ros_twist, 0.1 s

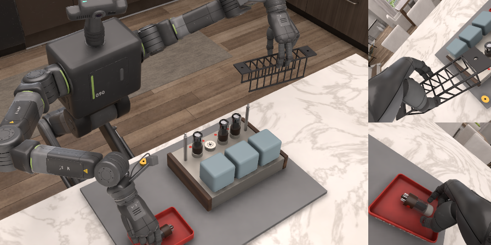R 664 -242 43, 1 11 -99, 100 -10 0, 22, tips 15 21 125, 15 73 126, 7 44 65, -10 42 57, -22 41 52. L 531 344 276, 0 0 -100, -95 30 0, 48, tips 16 -15 124, 24 -78 126, 7 -78 125, -10 -43 56, -22 -42 51. Base. Camera 1252 -612 1076, -57 47 -67, 64 77 -1

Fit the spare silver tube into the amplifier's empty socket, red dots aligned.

right_twist: {linear: {x: -0.024, y: 0.004, z: 0.131}, angular: {x: 0.00, y: 0.00, z: 0.00}}
right_gripper: {position: 0.025}
right_thumb: {thumb_x: 0.000, thumb_y: 0.000, thumb_z: 0.000}
right_index: {index_x: 0.000, index_y: 0.000, index_z: 0.000}
right_middle: {middle_x: 0.000, middle_y: 0.005, middle_z: 0.021}
right_ring: {ring_x: 0.001, ring_y: 0.003, ring_z: -0.011}
right_little: {little_x: 0.012, little_y: -0.022, little_z: 0.010}
left_twist: {linear: {x: 0.000, y: 0.000, z: 0.000}, angular: {x: 0.00, y: 0.00, z: 0.00}}
left_gripper: {position: 0.033}
left_thumb: {thumb_x: 0.000, thumb_y: 0.000, thumb_z: 0.000}
left_index: {index_x: 0.000, index_y: 0.000, index_z: 0.000}
left_middle: {middle_x: 0.000, middle_y: 0.000, middle_z: 0.000}
left_ring: {ring_x: 0.000, ring_y: 0.000, ring_z: 0.000}
left_little: {little_x: 0.000, little_y: 0.000, little_z: 0.000}
cmd_vel: {linear: {x: 0.000, y: 0.000}, angular: {z: 0.00}}
